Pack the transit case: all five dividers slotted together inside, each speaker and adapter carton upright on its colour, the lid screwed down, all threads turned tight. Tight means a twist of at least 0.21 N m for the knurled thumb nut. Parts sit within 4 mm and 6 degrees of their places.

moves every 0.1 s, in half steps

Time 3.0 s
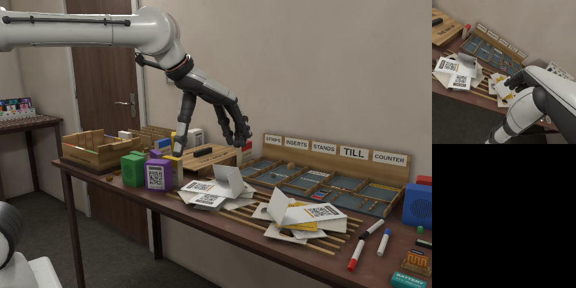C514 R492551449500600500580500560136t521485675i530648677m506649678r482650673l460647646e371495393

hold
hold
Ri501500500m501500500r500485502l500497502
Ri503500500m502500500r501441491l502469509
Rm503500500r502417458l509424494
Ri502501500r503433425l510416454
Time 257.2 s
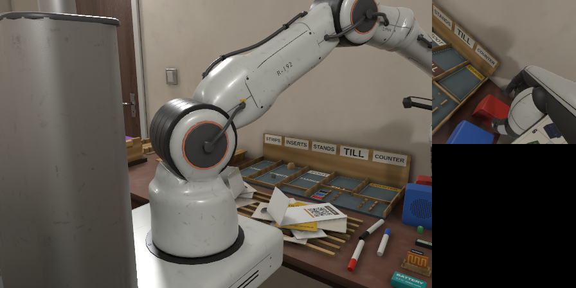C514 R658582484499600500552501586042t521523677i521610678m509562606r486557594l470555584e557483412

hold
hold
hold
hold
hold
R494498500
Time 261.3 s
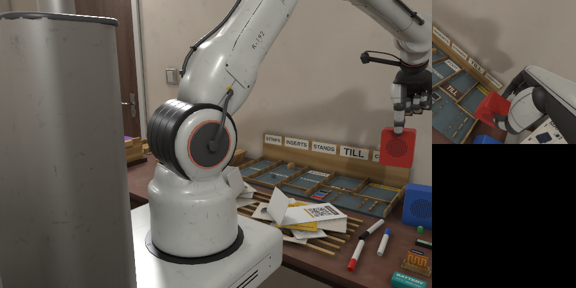C514 R630551495501600500554499584028t521533676i521601678m509563590r486560580l469559572e535460409

R394492540500502502500m500501499r500502499
R396496538
R398498538
R396498540500502502500
R398498538
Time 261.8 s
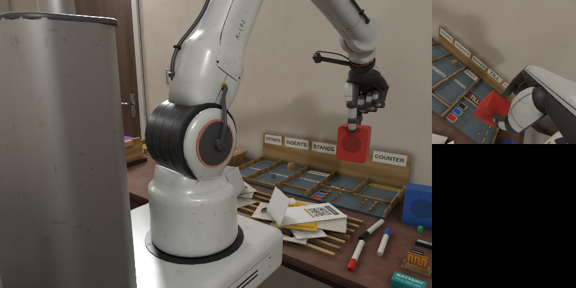C514 R602551506501600501556499583028t521533676i521601678m509564589r486561579l469559572e519451408

R396496538
R396496538500502500500
R396498540
R398498540500502502500
R398498538
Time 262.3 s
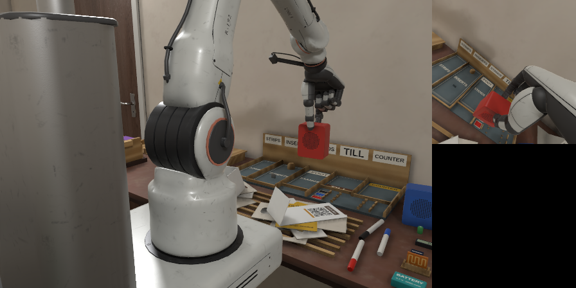C514 R574551517501600500557499582028t521533676i521601678m509564589r486561579l469559572e507447407

R396498538
R396496540500502502500
R398498538
R396498538500502502500
R398496538
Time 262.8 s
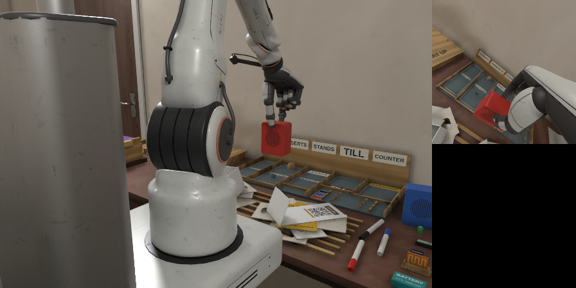C514 R545551529501600500559499581028t521533676i521601678m509564589r486561579l469559572e499446408

R398496538500502502500
R398496538
R398498536500502502500
R400498536
R404496536502502502500
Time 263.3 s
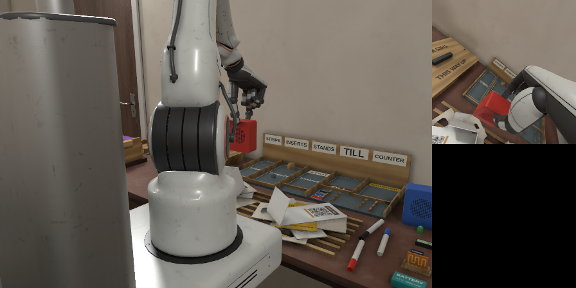C514 R517551540501600500560500580028t521533676i521601678m509564589r486561579l469559572e492448413

R410498532
R430498524
R452496516t500513497i502486497
R478496506
R494496500
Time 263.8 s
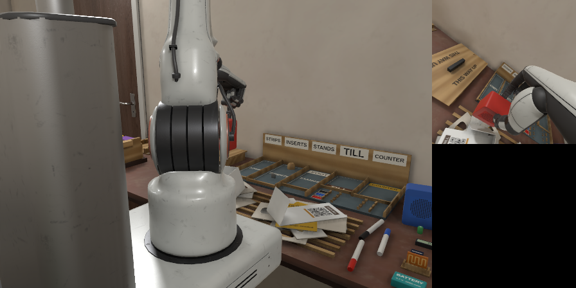C514 R503551545501600500561499579028t521533676i522601678m509564589r486561579l469559572e488450418

hold
hold
hold
hold
R504496494
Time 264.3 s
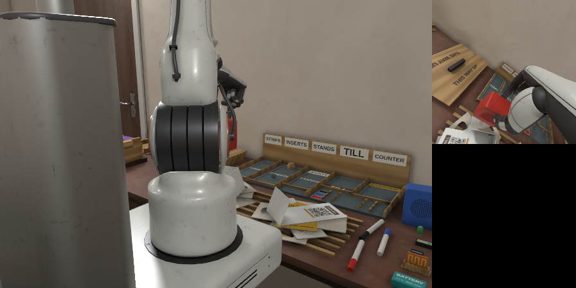C514 R503552545500600500561500580028t521533676i522601678m509564589r486561579l469559572e488450418

hold
hold
hold
B500501500
B500506500
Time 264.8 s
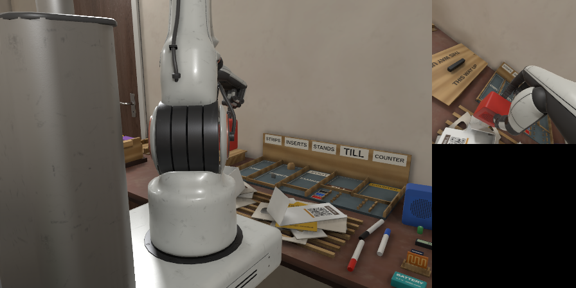C514 R503551545500600500561500579028t521533676i522601678m509564589r486561579l469559572e488449418

B500515500
B500524500
B500532500
B500540500
B500546500
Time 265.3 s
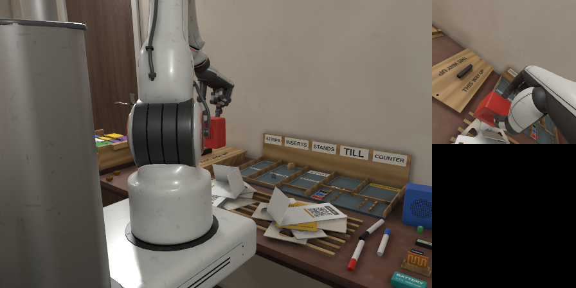C514 R491551555500600500561500580028t521533676i522601678m509564589r486561579l469559572e477449427

B500553501
B500557501
B500562500
B500566500
B500569500
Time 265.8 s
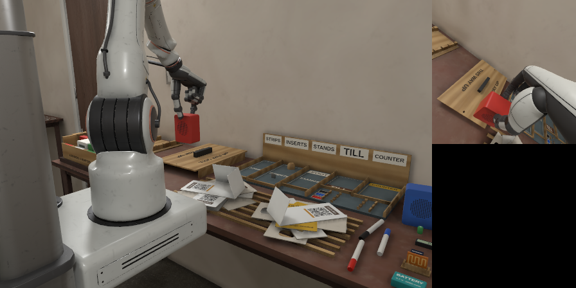C514 R465551577500600500560500580028t521533676i522601678m509564589r486561579l469559572e453449448

B500570501
B500569501
B500567500
B500565500
B500563500
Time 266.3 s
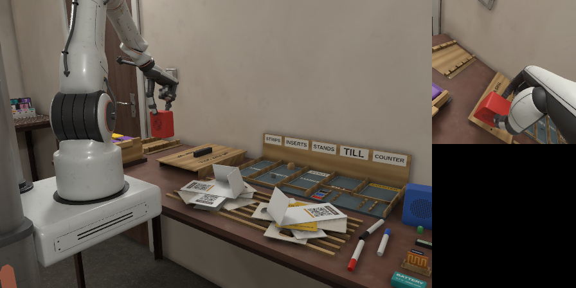C514 R436551601500600500560500580028t521533676i522601678m509564589r486561579l469559572e424449472

B500560501
B500555501
B500549500
B500541500
B500533500
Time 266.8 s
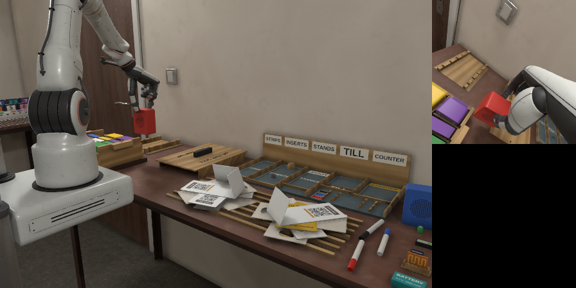C514 R415552619500600500560500580028t521533676i522600678m509564589r486561579l469559572e402449490

B500526500
Rt502513498i501487497 B500517500
B500509500
hold
hold
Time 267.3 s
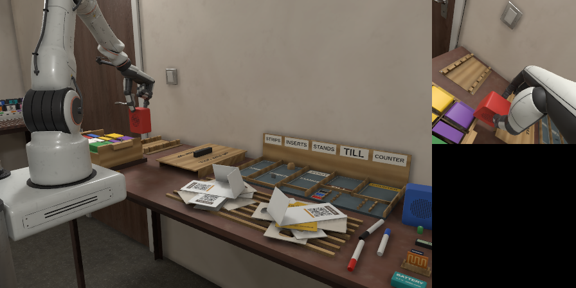C514 R410551623500600500560500580029t522532676i521600678m509564589r486561579l469559572e395449496

hold
hold
hold
hold
R498496498
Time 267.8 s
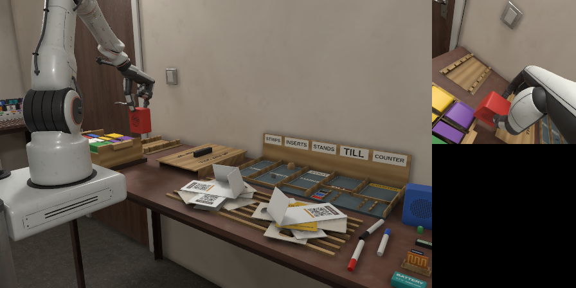C514 R410551623500600500560500580029t522532677i521600678m509564589r486561579l469559572e395449496

R482496500
R462496502
R438496504500502500500
R418498506
R408498508
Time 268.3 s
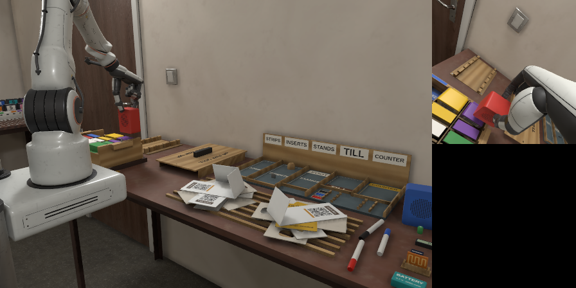C514 R394552624500600500561500579029t522532677i521600678m509564589r486561579l469559572e392450498

R402496508500502500500
R402496508
R404496508
R402496510500500502500
R404496510500502502500
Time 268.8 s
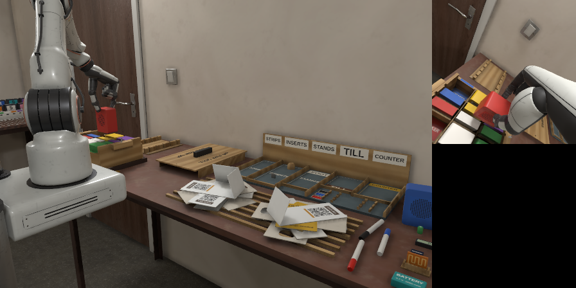C514 R367551628500600500563500578029t522532677i521600678m509564589r486561579l469559572e382454503

R402498510t500514498
R400498508
R402496508500502502500
R402496510
R412498510
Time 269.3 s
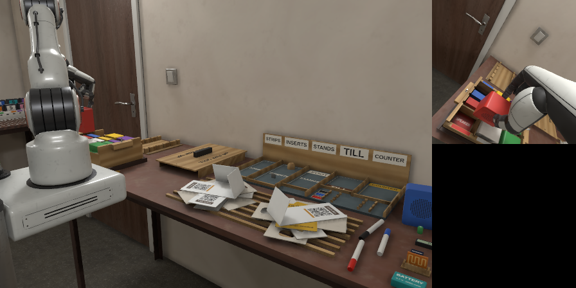C514 R340551631500600500564500577029t521532677i521600678m509564589r486561579l469559572e370463511

R422502508500500500500
R448512504
R474520500
R494514500
R500502498
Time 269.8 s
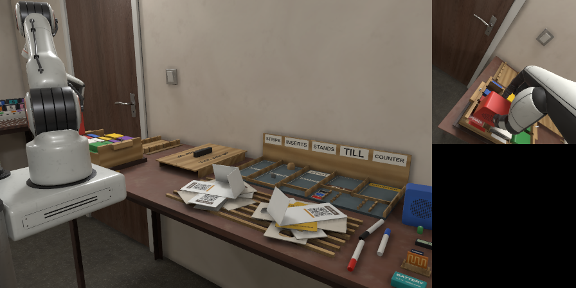C514 R330555632501600500564500577029t521532677i521600678m509564589r486561579l469559572e364469515

hold
hold
R502512500500500502500
R500530500
R498550498
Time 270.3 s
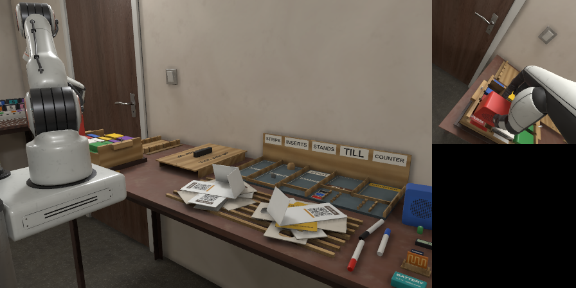C514 R330560632500600500564501577029t521532677i521600678m509564589r486561579l469559572e363470516

R498562496502500500500
R498566496504500498500
R498568494
R498560494504500498500
R500552496
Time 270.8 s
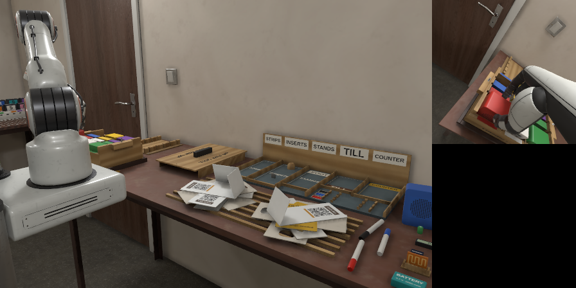C514 R329579632501600502564498577029t521532677i521600678m509564589r486561579l469559572e361474519

R500538496
R500526498
R500520498
R502518498
R502508498
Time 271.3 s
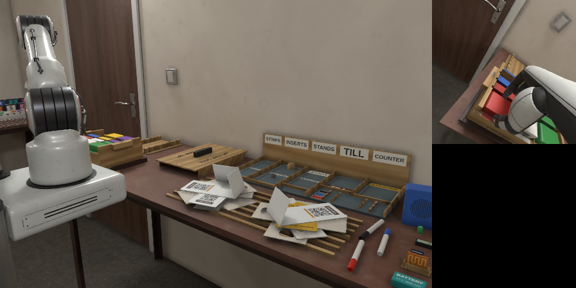C514 R329586631501600502564498577029t521532677i521600678m509564589r486561579l469559572e359478521

R502500498
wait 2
R500500498t500507499i501494499
Rt500499500i500499500
Ri500501500
R502498496t500498500i500501500
R502488496t500498500i500502500
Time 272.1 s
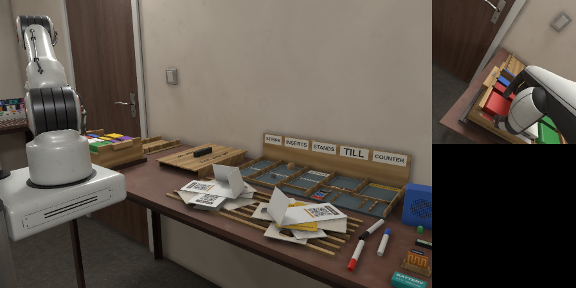C514 R329587632501600502564497577031t521531677i521603678m509564589r486561579l469559572e359478521

R502474498
R500464498i500501500
R500464498t500498500m500499505r500498503l501498503
R500478498t501499500m500498510r500499505l500498504
Rm500497511r500495507l501497508
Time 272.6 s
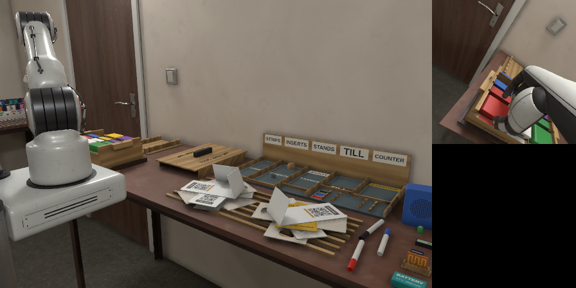C514 R329580631501600502564497577034t521528677i521604678m509563594r486560582l469557574e360475519

Rm500499509r500498508l500499506
R502498498t500501500m500500506r500500505l501499503
Rr500501505l501500502
Rm500500502r500500503l501500502
R504486498t500495500i500505500m500500502r500500503l500500502
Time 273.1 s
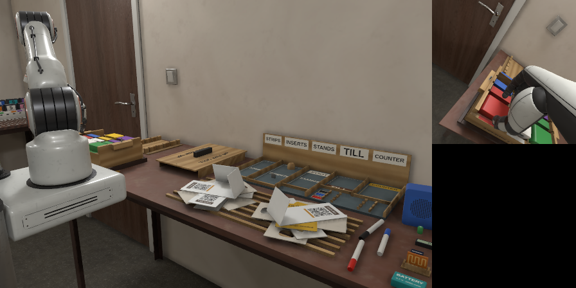C514 R329580631501600502564498577033t521529677i521604678m509561604r486557592l470556581e360475519

R506466496t500494500i500506500r500500502l500500503
R528456490
R562460480
R590474474
R602488472500498500500
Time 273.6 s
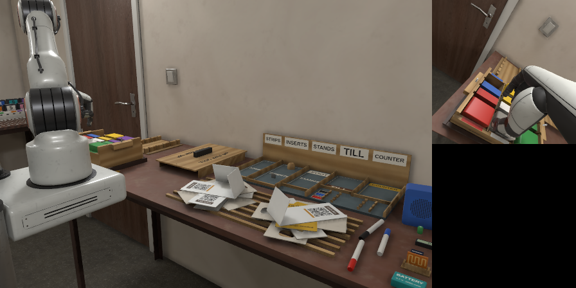C514 R341571628501600503564497577041t521523677i521610678m509561606r486557594l470556584e367466513

R608496468
R610498468498498500500
R608498468
R606498468500498498500
R604498468500498498500
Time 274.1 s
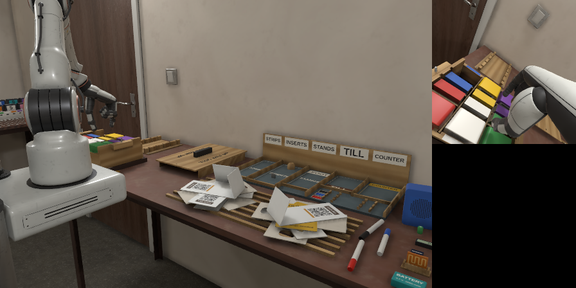C514 R371571620501600502562498579041t521523677i521610678m509561606r486558594l470556584e381455504

R606498470
R608498468
R606498468500498498500
R606498468
R606498468500498500500
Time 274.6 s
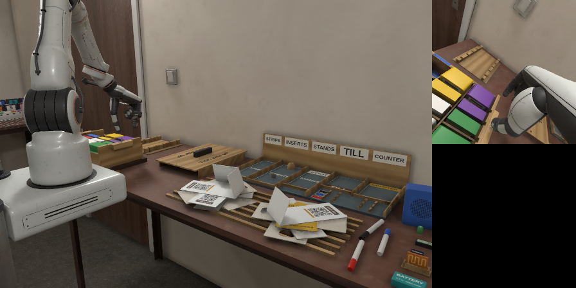C514 R400571612501600502560498580041t521523677i521610678m509561606r486558594l470556584e392449496

R606498466
R604498460
R598498456500500498500
R596496450498498498500
R598496444
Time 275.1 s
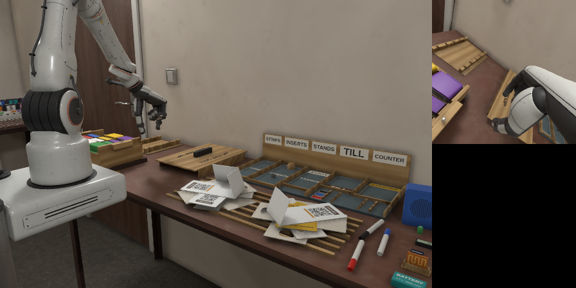C514 R428571602500600501559499581041t521523677i521610678m509561606r486558594l470556584e400446488

R596498440500498498500
R596498438
R592498438
R586498442
R578496448500498500500
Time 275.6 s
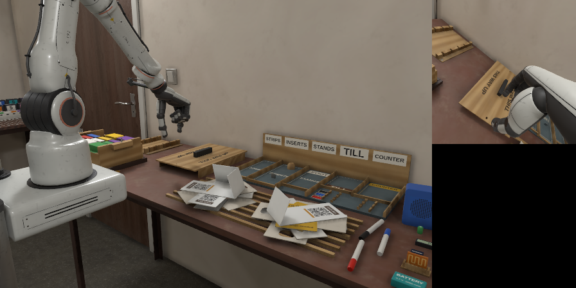C514 R453571586500600502558498582041t521523677i521610678m509561606r486558594l470556584e405444479

R574496452
R568496456
R562498458498500498500
R560498458498498498500
R564498456
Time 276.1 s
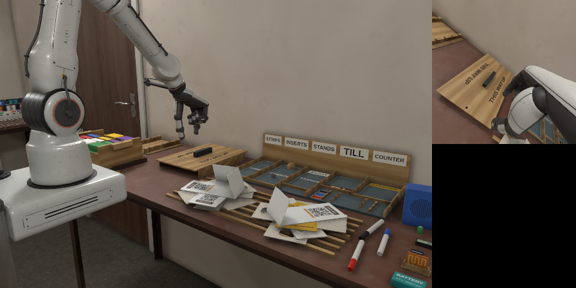C514 R471571575500600501557499582041t521523677i521610678m509561606r486558594l470556584e409444476

R568498454
R568500454
R576500448498498498500
R586500442
R586500442500498500500
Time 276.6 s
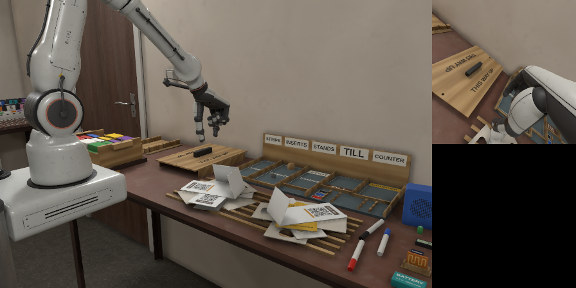C514 R492571561500600501556499583041t521523677i521610678m509561606r486558594l470556584e415445475

R582502444500498500500
R560508458
R534518476
R514516490
hold
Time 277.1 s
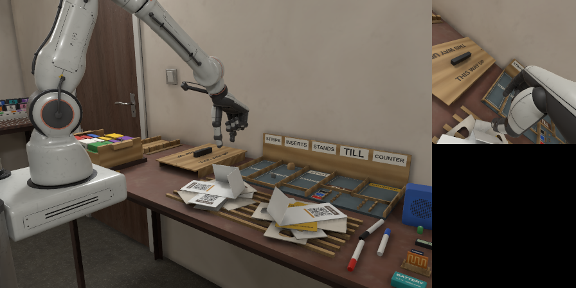C514 R506574552499600501555499584041t521523677i521610678m509561606r486558594l470556584e423447476

hold
hold
hold
hold
hold
R496498500
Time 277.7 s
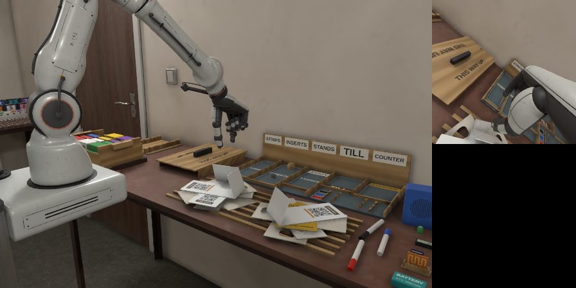C514 R506574552500600501555499584041t521523677i521610678m509561606r486558594l470556584e423447476

hold
hold
hold
B500498500
B500490500
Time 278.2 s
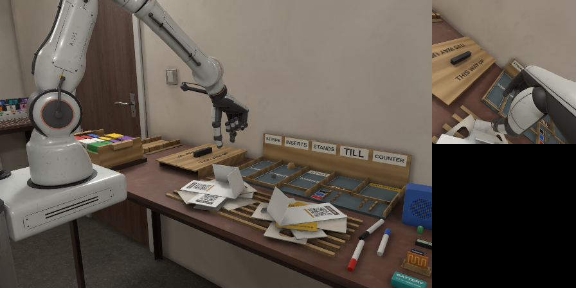C514 R506574552500600501555499584041t521523677i521610678m509561606r486558594l470556584e423447476

B500479500
B500468500
B500457500
B499449500
B499442500
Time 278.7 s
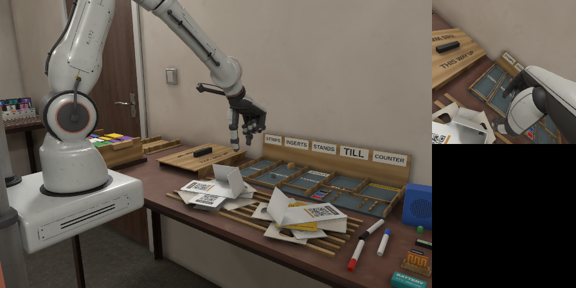C514 R523574538500600500555499584041t521523677i521610678m509561606r486558594l470556584e437447464

B500437500
B500436500
B499434500
B499436500
B500442500
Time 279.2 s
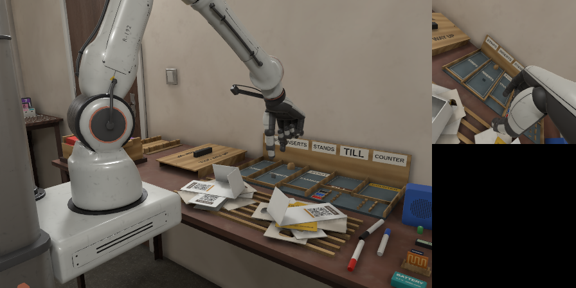C514 R550574515500600501555499584041t521523677i521610678m509561606r486558594l470556584e464447441

B500448500
B500454500
B500463499
B500474499
B499486500
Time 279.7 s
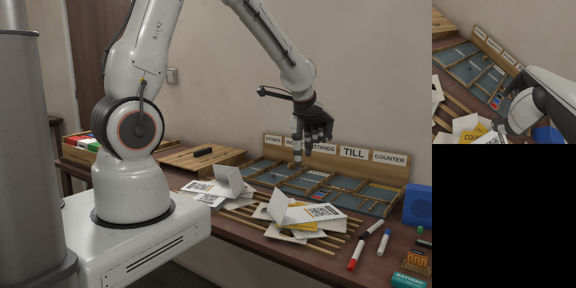C514 R566574502500600501555499583041t521523677i521610678m509561606r486558594l470556584e482447426

hold
hold
hold
hold
hold
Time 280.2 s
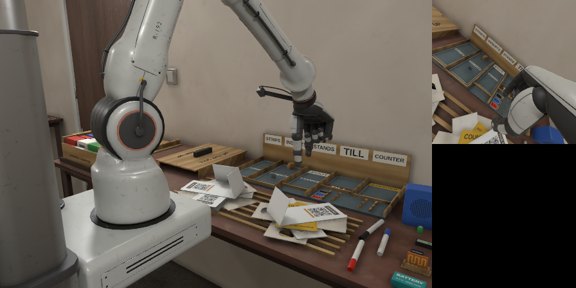C514 R565574502500600501555499584041t521523677i521610678m509561606r486558594l470556584e482447425

R518498490
R540498480
R564498468500498500500
R582498462
R590498458500498500500
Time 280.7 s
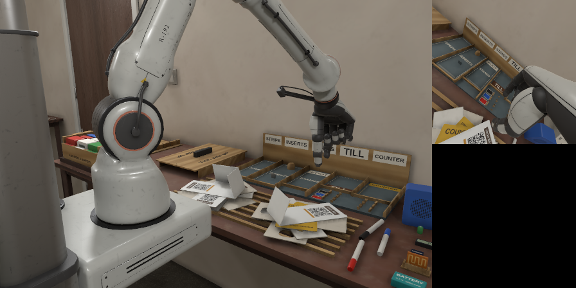C514 R581574495500600501554500584041t521523677i521610678m509561606r486558594l470556584e490450426

R594498456500498500500
R596498454
R598498454500498498500
R596498456500498498500
R594498456
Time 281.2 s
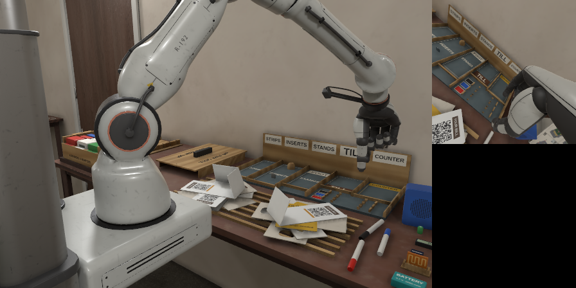C514 R608574483499600500552500585041t521523677i521610678m509561606r486558594l470556584e507459424

R594498454500498498500
R592498456
R594496458
R594500458500498498500
R582514462
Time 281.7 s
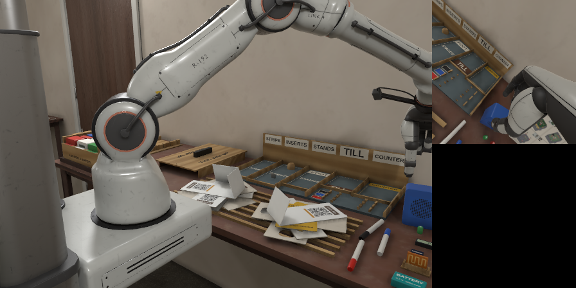C514 R634575471499600500550501587041t521523677i521610678m509561606r486558594l470556584e524475421

R570528466
R540536482
R514536494
R500520502
hold
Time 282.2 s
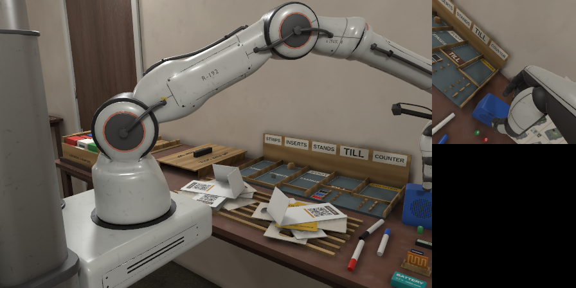C514 R642583468499600500550500587041t521523677i521610678m509561606r486558594l470556584e533488420

R498496500
hold
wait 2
R496496502
R494496502
hold
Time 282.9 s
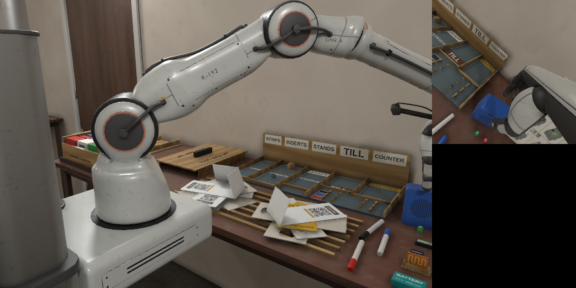C514 R642583468500600500550500587041t521523677i521610678m509561606r486558594l470556584e532487420

hold
hold
R498508500
R498520502
R498526502
R498520500
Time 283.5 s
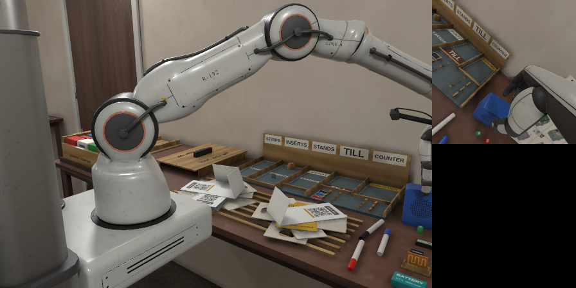C514 R642587468500600500550500587041t521523677i521610678m509561606r486558594l470556584e533489420

R498510500500498498500
hold
hold
hold
R496498500t500508500i500495500
R496500500500502500500
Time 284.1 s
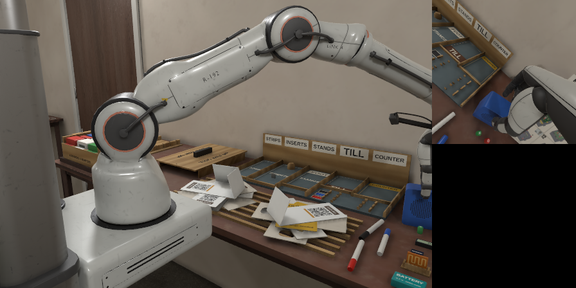C514 R642589468500600500550500587036t521527677i521608678m509561606r486558594l470556584e533489420

Rt500507500i500495500
Rt500505500i500495500
Rt500500499i500495500
Rt500499500i500495500
Rt500504499i500498499
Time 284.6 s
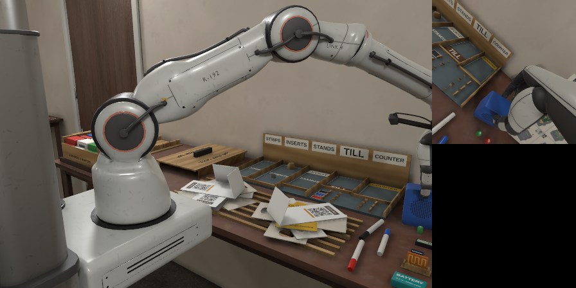C514 R642589468500600500550500587030t521530677i521602678m509561606r486558594l470556584e533489420

Rt501510499i501493499m500500497r500500497l501500498
R498494498t501515498i501489498m500499495r500500496l501501496
R498476498t501514498i501487498r500500496
R496450500t501514497i502486497m500500495r500500496l501501496
R496420500i502485497m500500495r500500496l501501497
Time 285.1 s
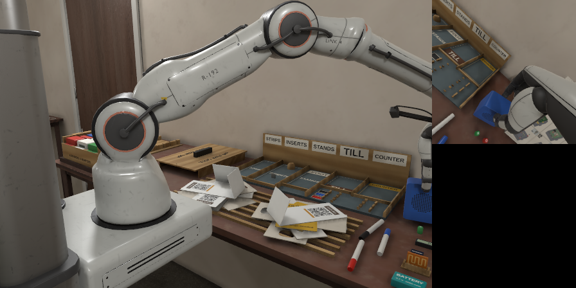C514 R642582468500600500550500587026t521534677i522602678m509561599r486557588l470557579e532487420

R496398500m500500495r500500496l500501497
R496388502m500500496r500501496l500500497
R488390506m500500496r499501496l500501497
R466404520m500501496r499501496l500501497
R442418534
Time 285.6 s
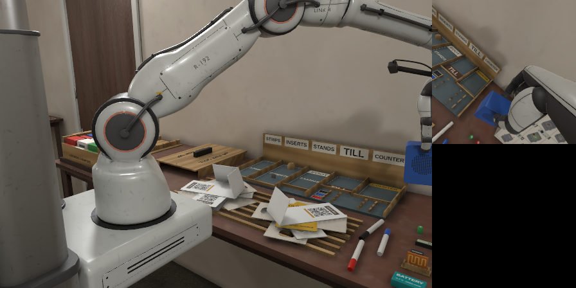C514 R637555471501600500550499586027t521534677i522602678m509562592r486558582l469559574e525477420

R420448546498502502500m500502498r500502497l500501498
R408476554
R402492558m500502498r500502498
R402496556500502500500
R404496554
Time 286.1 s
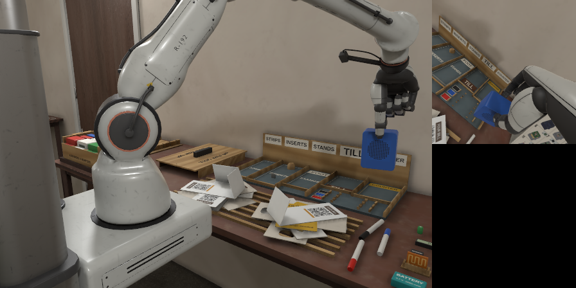C514 R613551486501600500552500585028t521534677i522602678m509564589r486561579l469560573e506459423

R404496556500502502500
R404496556
R404498556
R404496556500502502500
R404496556
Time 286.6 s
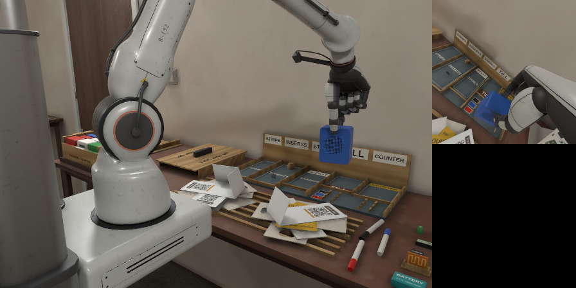C514 R587551501500600499554500584028t521534677i522602678m509564589r486561579l469560572e489450425

R406496556502502500500
R404498556
R404496554500502502500
R406496556
R408496554
